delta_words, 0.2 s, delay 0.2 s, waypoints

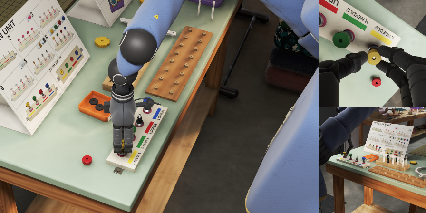R -43 1141 1041, 0 100 0, 10 0 -99, 15, tips 0 -20 177, 15 18 178, -15 17 178. Base. Camera 2071, 4 69 72, 100 -6 0

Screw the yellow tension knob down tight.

R right 2 cw 32 close 14t500509497i500495498m500492497 B500500500
